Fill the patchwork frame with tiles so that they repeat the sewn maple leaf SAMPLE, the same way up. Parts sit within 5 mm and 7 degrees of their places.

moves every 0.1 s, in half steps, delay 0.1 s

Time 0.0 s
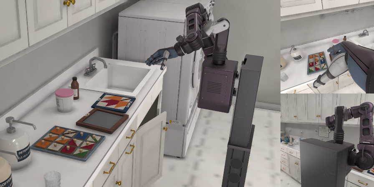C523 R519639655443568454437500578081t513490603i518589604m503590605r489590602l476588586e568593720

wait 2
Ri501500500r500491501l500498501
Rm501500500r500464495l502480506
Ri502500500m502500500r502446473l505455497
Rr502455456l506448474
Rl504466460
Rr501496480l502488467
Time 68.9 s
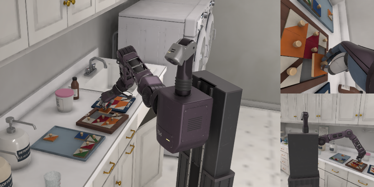C523 R459733735478590537414500449008t512528605i520548606m505549605r492535548l481534544e487642689

R506520502
Rt502510497
hold
hold
R500498497500498500500t502508498
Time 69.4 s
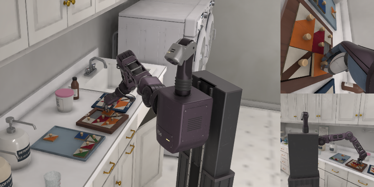C523 R461737737478590537414500449008t513528605i520548606m505549605r492535548l481534544e487647690

Rt502507499i499496499
R496498499492502494500r500500501l501500501
R493498502486506491500t501508498m500497499
R494500501488504493500
R497504497
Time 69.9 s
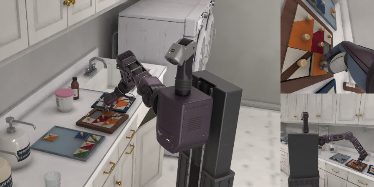C523 R461737737480592534414500449008t514528605i520549606m505548605r492535549l482534544e486648690

R500508497498500499500
R500512497
R501512496
R502508494
R505504494
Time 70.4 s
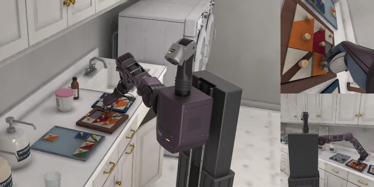C523 R460739737483594530413500450008t514528605i520549606m505549606r492535549l482534545e486651690

R505502494
hold
Rt500505499i499496499m500498499
R500500497t500502500i500499500m500499500
Rt500499500i500501500m500501500
R500498497t501497500i500503500m500503500
R500496497t501495500i500505500m500505500
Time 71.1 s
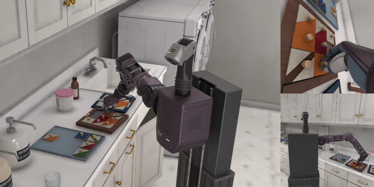C523 R461740737483594531413500450010t513527605i520550606m505550606r492535549l482534545e486651690

R500492497t500491499i499511499m500510499r500500502l500499502
R500484497t499494499i500507499m500507499r500500503l500499503
R499468492500498500500t499497499l500499503
R498454483500496500500t499500500m500500501l500499503
R491454454500490500500m500499500r500500502l500500501
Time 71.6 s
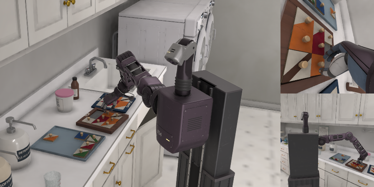C523 R461736736482594530414500450026t513520604i520558605m505559605r492535552l482533548e486649690

R485464421502484501500i500499500m500499500l500500502
R477478391502480501500
R475488379502478501500r500499501
R473496375502476501500e498454477
R473500375502476501500
